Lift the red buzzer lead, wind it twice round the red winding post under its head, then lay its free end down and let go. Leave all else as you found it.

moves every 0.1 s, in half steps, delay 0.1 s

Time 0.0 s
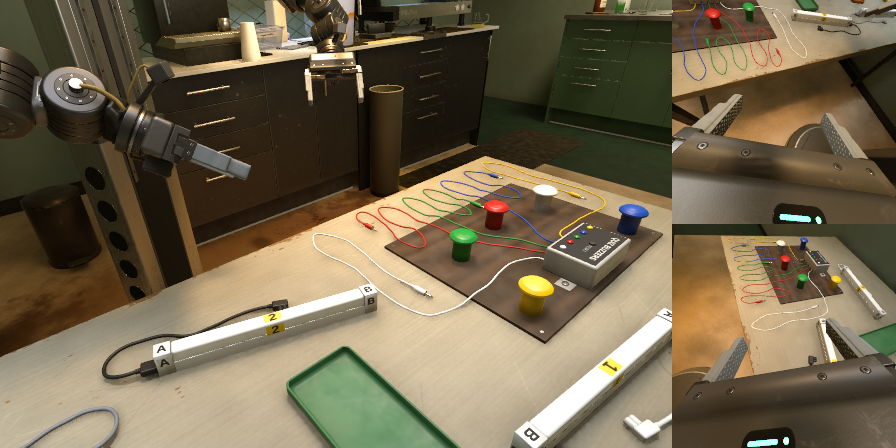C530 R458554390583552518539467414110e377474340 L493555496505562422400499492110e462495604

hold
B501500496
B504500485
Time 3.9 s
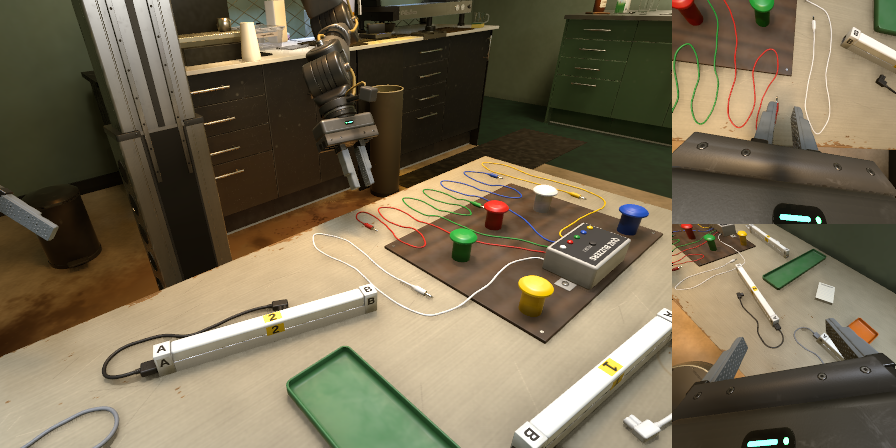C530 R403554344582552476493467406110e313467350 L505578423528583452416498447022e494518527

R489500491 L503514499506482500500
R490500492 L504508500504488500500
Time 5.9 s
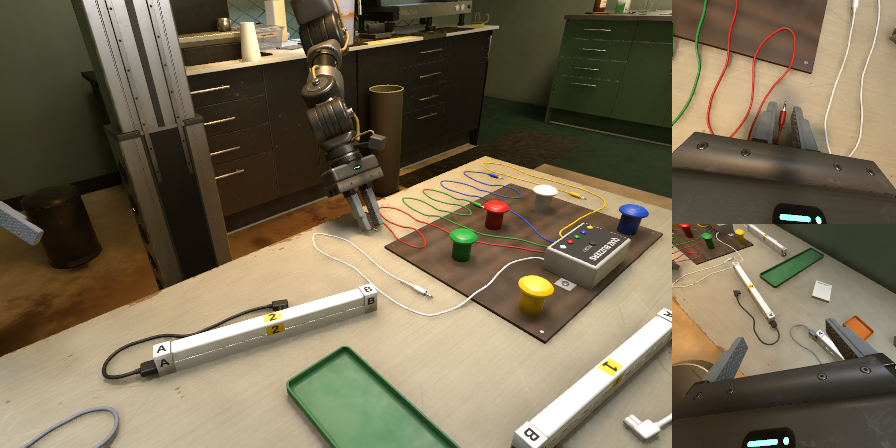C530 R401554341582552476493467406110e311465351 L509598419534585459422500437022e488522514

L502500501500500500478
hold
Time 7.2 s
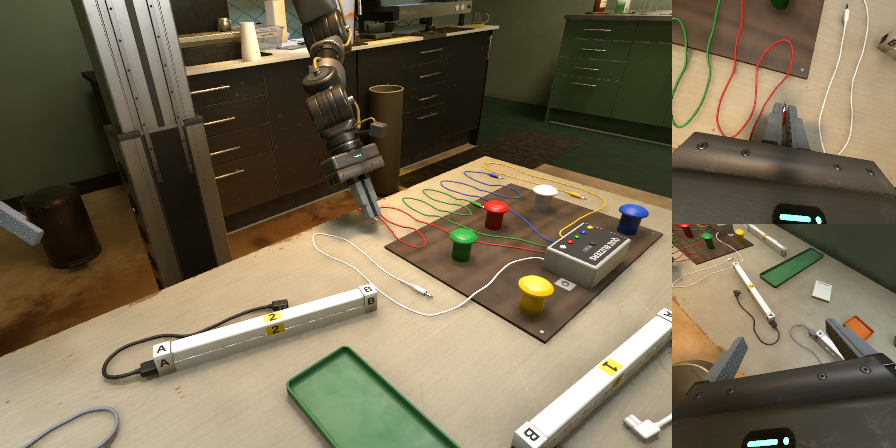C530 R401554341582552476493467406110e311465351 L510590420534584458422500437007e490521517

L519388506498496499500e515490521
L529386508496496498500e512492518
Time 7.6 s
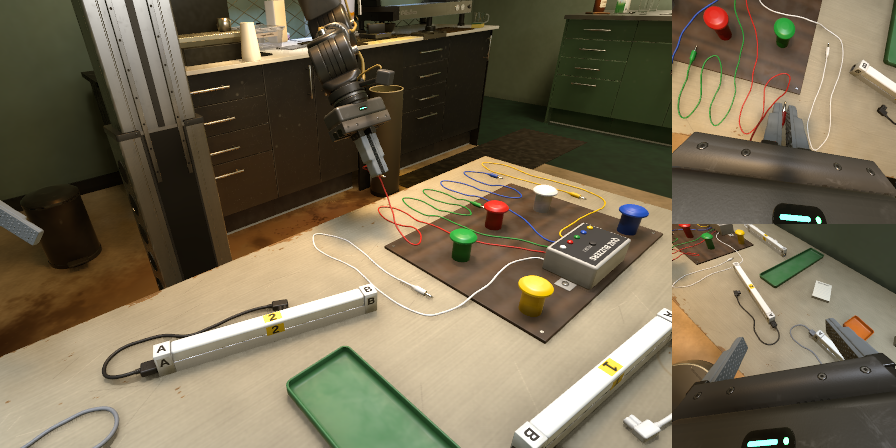C530 R401554341582552476493467406110e311465351 L513568421535584458424499435007e493519522

L557400515499494497500e415530471
L565414521499494497500e390534441
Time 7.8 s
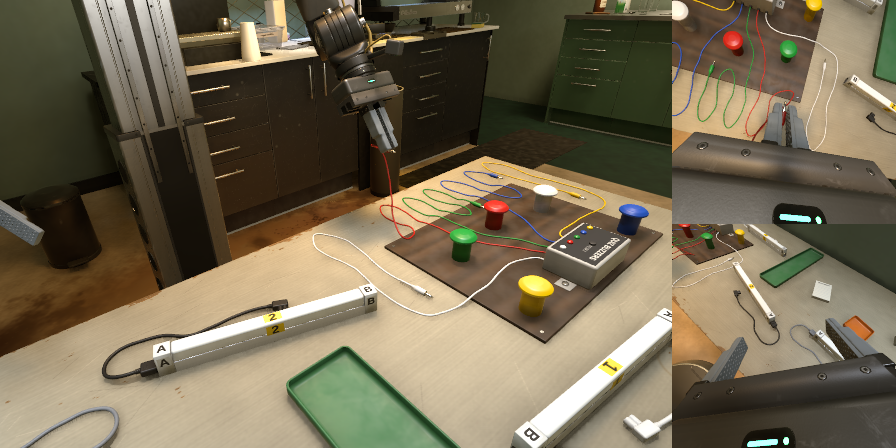C530 R401554342582552476493467406110e311465351 L518557422537583458425499434007e489521522

L568436524e398524418
L564462524499496497500e427512422
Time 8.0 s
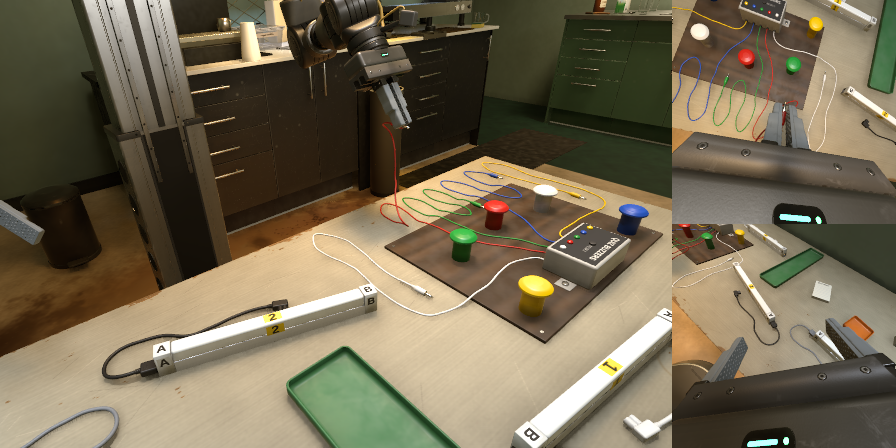C530 R401554342582552476493467406110e311465351 L524548424538582458426499433007e477525516

L551480519
L530496512
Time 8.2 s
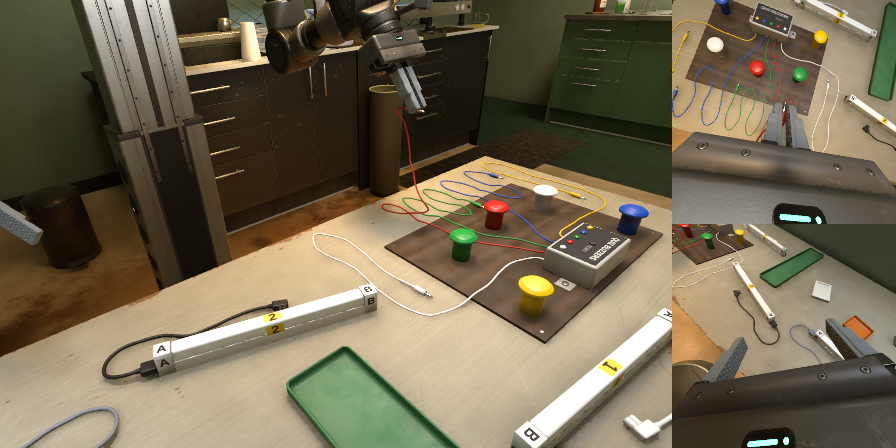C530 R400554341582552476493467406110e311465351 L531543426539582458427499432007e468526507

L512498507
hold
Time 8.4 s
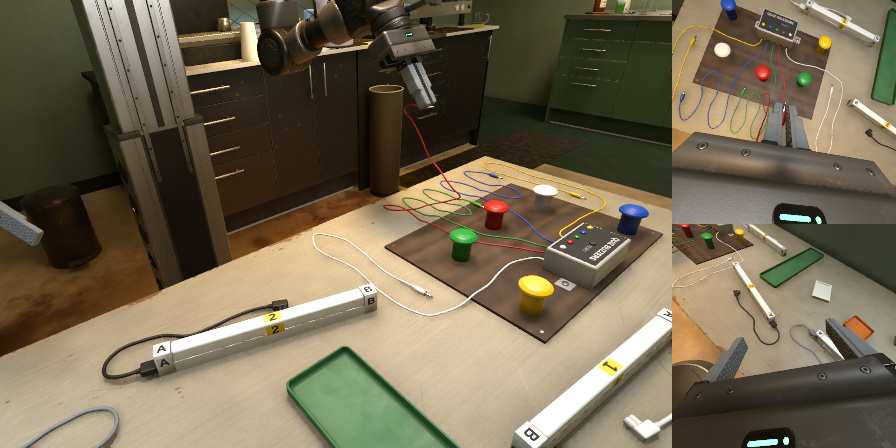C530 R401554341582552476493467406110e311465351 L534542427539582458427500431007e465526503

hold
hold
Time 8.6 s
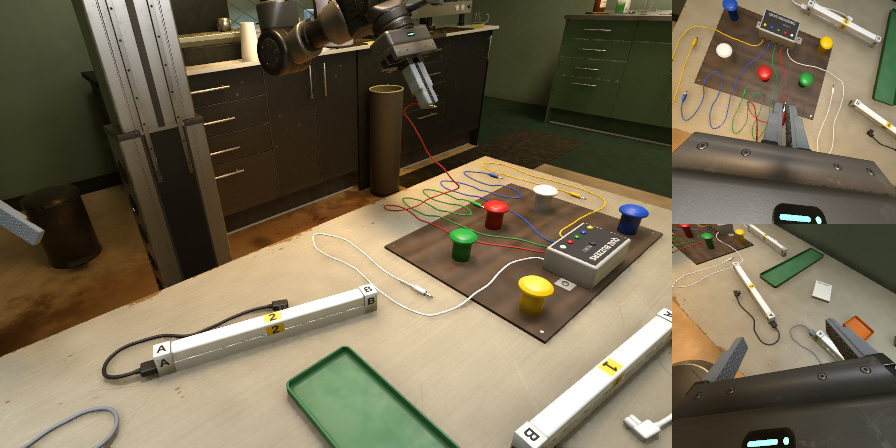C530 R401554342582552476493467406110e311465351 L535542428539582458427500431007e465526503

hold
hold
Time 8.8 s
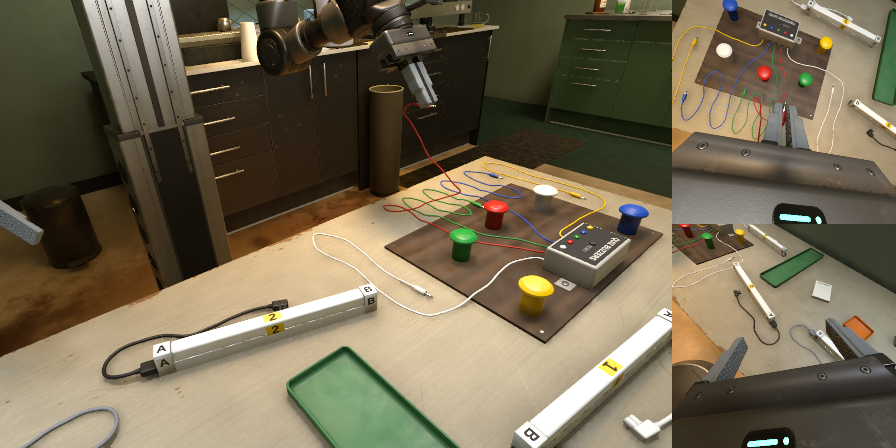C530 R401554341582552476493467406110e311465351 L534542428539582458427500431007e465526503

L500502500
hold
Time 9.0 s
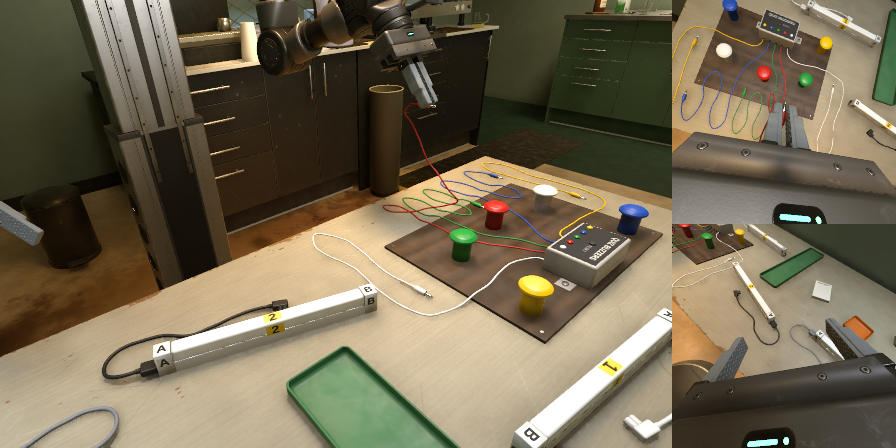C530 R401554341582552476493467406110e311465351 L535542428539582458427500431007e465526503

hold
L499500497
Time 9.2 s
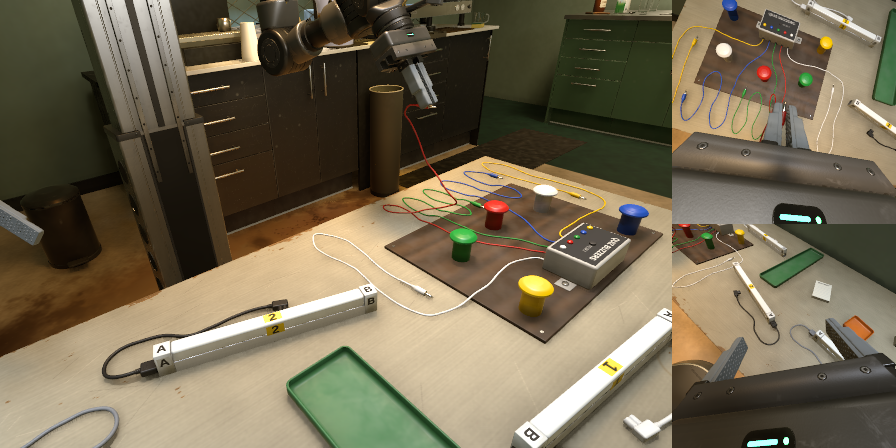C530 R401554341582552476493467406110e311465351 L535542428539582458427500431007e465526503

hold
hold
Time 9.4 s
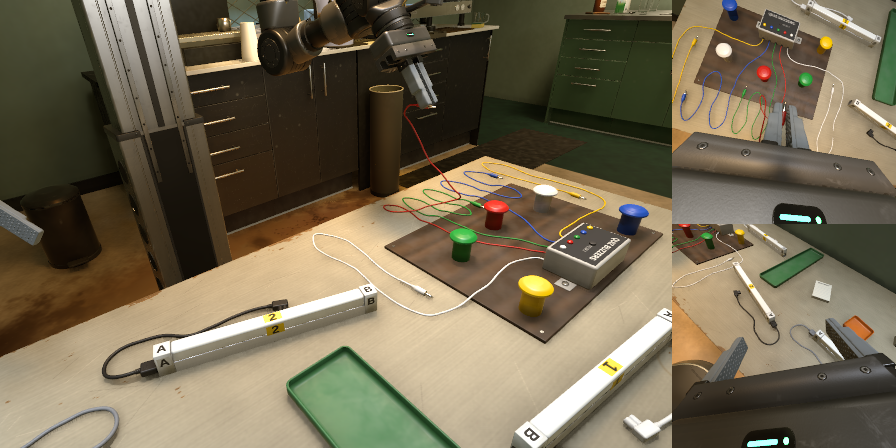C530 R401554341582552476493467406110e311465351 L534542428539582458427500431007e466526503

hold
hold
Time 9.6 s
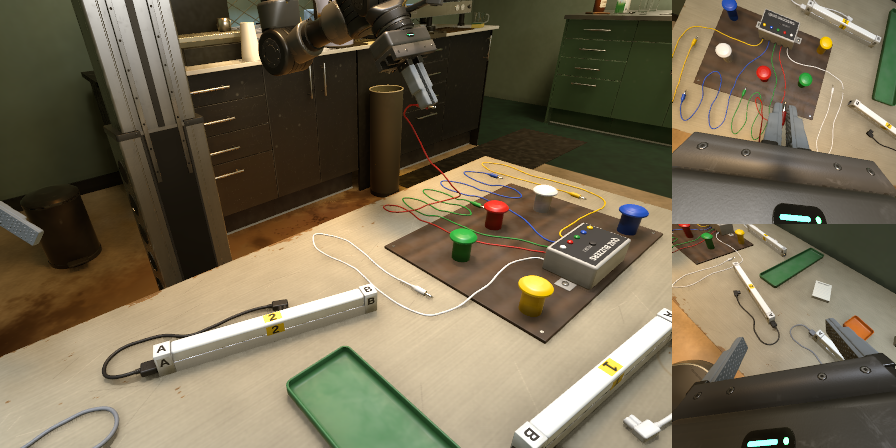C530 R401554341582552476493467406110e311465351 L534542428539582458427500431007e466526503

hold
hold
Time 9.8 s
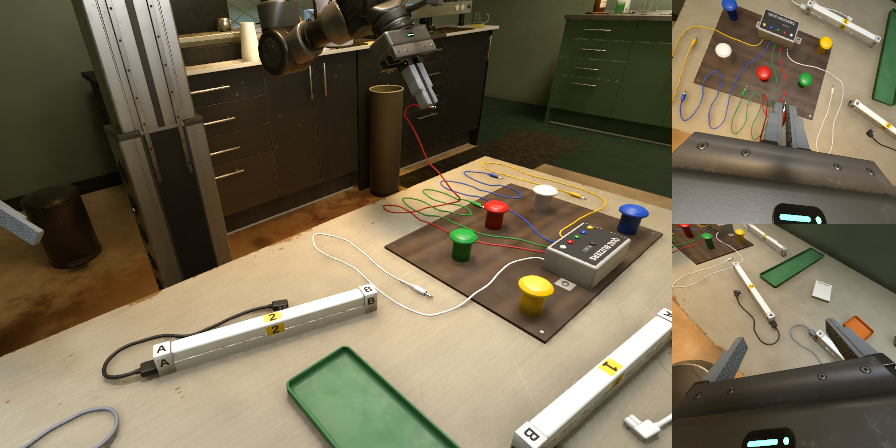C530 R401554341582552476493467406110e311465351 L534542428539582458427500431007e466526503

hold
hold
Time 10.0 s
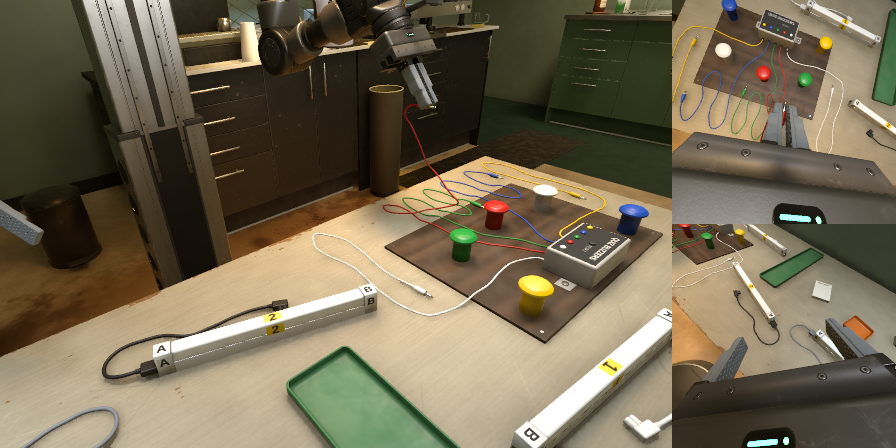C530 R401554341582552476493467406110e311465351 L534542427539582458427500431007e466526503

hold
hold
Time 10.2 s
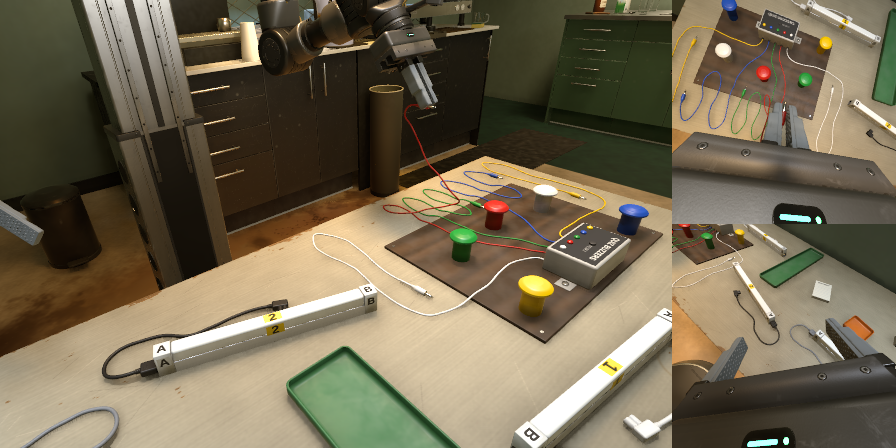C530 R401554341582552476493467406110e311465351 L534542427539582458427500431007e466526503

hold
hold
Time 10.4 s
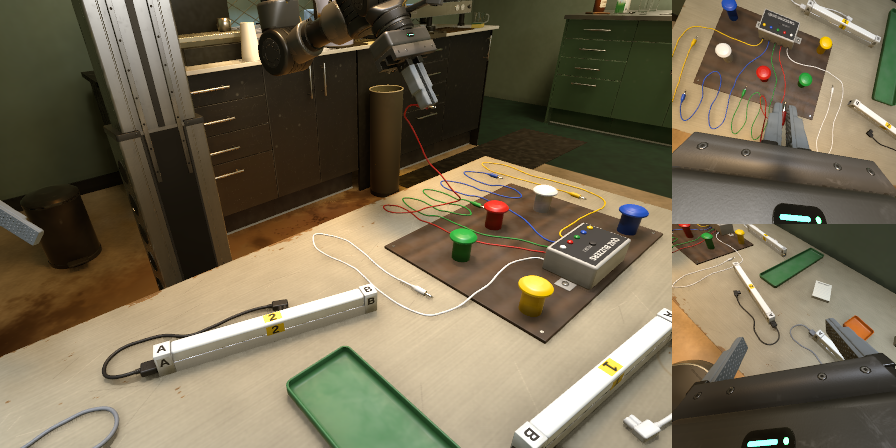C530 R401554341582552476493467406110e311465351 L534542427539582458427500431007e466526503

hold
hold
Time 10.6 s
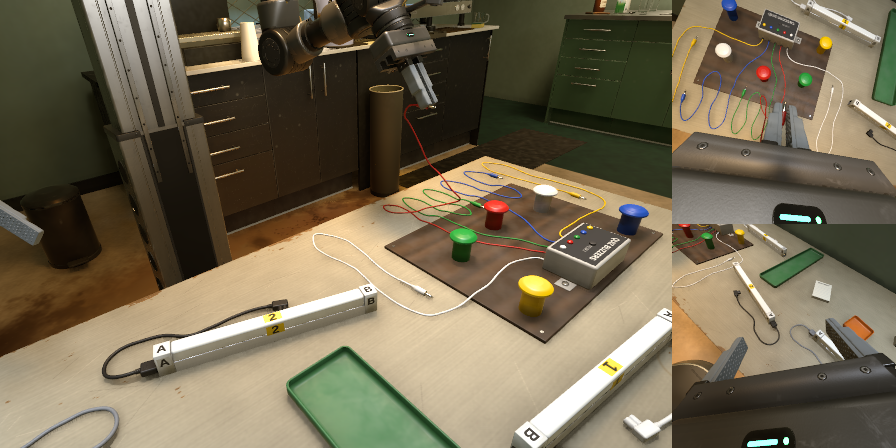C530 R401554341582552476493467406110e311465351 L534542427539582458427500431007e466526503

hold
hold
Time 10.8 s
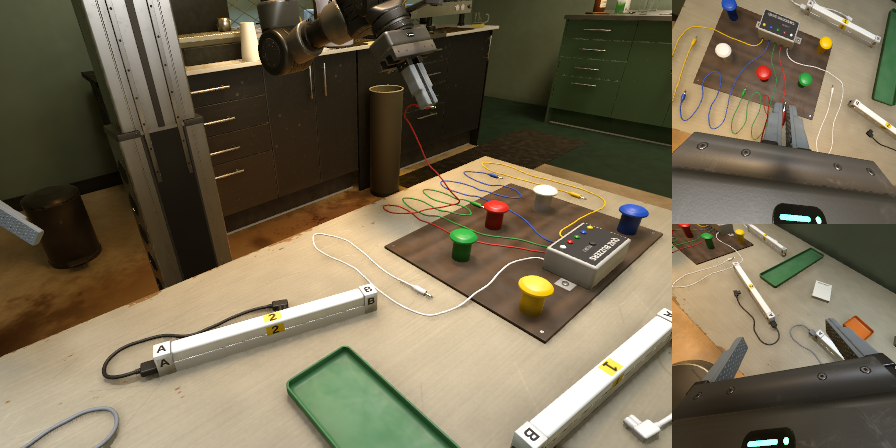C530 R401554341582552476493467406110e311465351 L534542427539582458427500431007e466526503

hold
hold
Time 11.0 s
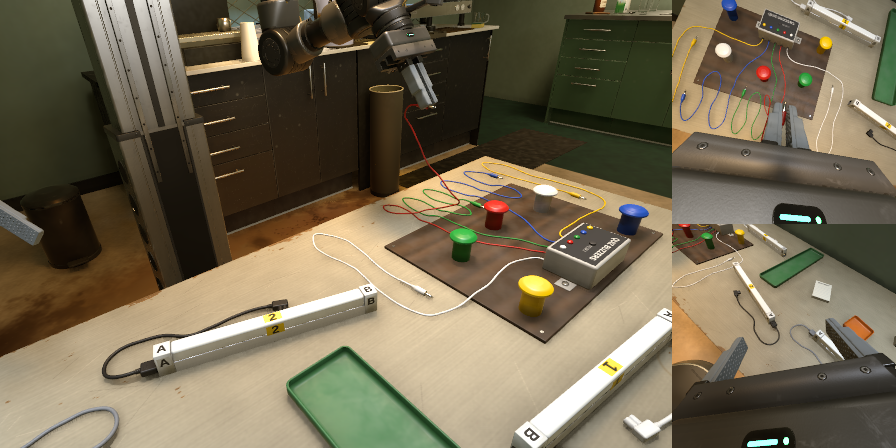C530 R401554341582552476493467406110e311465351 L534542427539582458427500431007e466526503

hold
L511516509500498500500
